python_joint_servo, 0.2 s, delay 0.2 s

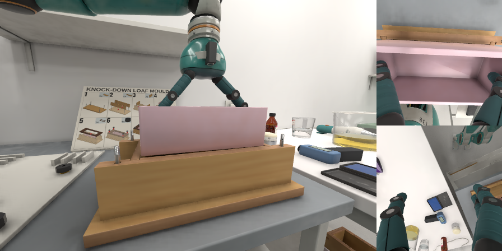R joints -19 109 70 116 -59 108 133, 317 -370 257, 0 -1 -100, 1 100 -1, 126, tips 0 -75 146, 12 74 147, -12 74 147. L joints 117 43 -76 97 -77 91 11, 454 12 142, 0 0 -100, 36 -93 0, 126, tips 0 97 128, 12 -99 132, -12 -99 132. Torso joints 436. Base. Head 7 9. Camera 196 11 173, 98 11 -15, 12 -99 0
right.servo_j([-0.329, 1.906, 1.223, 2.025, -1.037, 1.886, 2.329])
right.gripper.move(0.126)
right.move_thumb(0.000, -0.075, 0.146)
right.move_index(0.012, 0.074, 0.147)
right.move_middle(-0.012, 0.074, 0.147)
left.servo_j([2.042, 0.747, -1.322, 1.697, -1.339, 1.582, 0.198])
left.gripper.move(0.126)
left.move_thumb(0.000, 0.097, 0.128)
left.move_index(0.012, -0.099, 0.132)
left.move_middle(-0.012, -0.099, 0.132)
torso.move(0.436)
base.move(0.000, 0.000, 0.000)
head.move(0.116, 0.150)

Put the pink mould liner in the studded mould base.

left.servo_j([2.033, 0.746, -1.327, 1.704, -1.348, 1.573, 0.203])
left.move_thumb(0.000, 0.121, 0.103)
left.move_index(0.012, -0.113, 0.112)
left.move_middle(-0.012, -0.116, 0.110)
head.move(0.114, 0.150)
